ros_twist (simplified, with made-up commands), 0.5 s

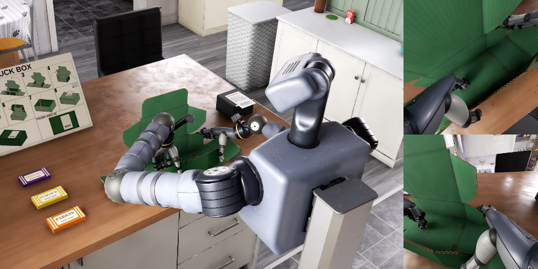R 596 -107 973, -2 67 -74, 100 4 1, 96, tips 15 -36 106, 22 129 108, 4 130 108, -12 131 104, -30 124 85. L 539 63 985, -46 -16 -87, -89 5 46, 70, tips 19 -19 123, 21 -104 125, 4 -104 126, -12 -106 122, -28 -104 102. Base. Camera -671 803 2129, 67 -47 -57, -54 -84 6

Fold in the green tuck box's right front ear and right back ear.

right_twist: {linear: {x: 0.006, y: 0.004, z: 0.006}, angular: {x: 0.00, y: 0.00, z: 0.00}}
right_gripper: {position: 0.096}
right_thumb: {thumb_x: -0.028, thumb_y: 0.011, thumb_z: 0.010}
right_index: {index_x: 0.001, index_y: -0.012, index_z: 0.011}
right_middle: {middle_x: 0.000, middle_y: -0.010, middle_z: 0.014}
right_ring: {ring_x: -0.004, ring_y: -0.010, ring_z: 0.014}
right_little: {little_x: -0.006, little_y: -0.018, little_z: 0.021}
left_twist: {linear: {x: 0.000, y: 0.000, z: 0.000}, angular: {x: 0.00, y: 0.00, z: 0.00}}
left_gripper: {position: 0.076}
left_thumb: {thumb_x: -0.001, thumb_y: 0.000, thumb_z: 0.003}
left_index: {index_x: 0.000, index_y: 0.000, index_z: 0.000}
left_middle: {middle_x: 0.000, middle_y: 0.000, middle_z: 0.000}
left_ring: {ring_x: 0.000, ring_y: 0.000, ring_z: 0.000}
left_little: {little_x: 0.000, little_y: 0.000, little_z: 0.000}
cmd_vel: {linear: {x: 0.000, y: 0.000}, angular: {z: 0.000}}
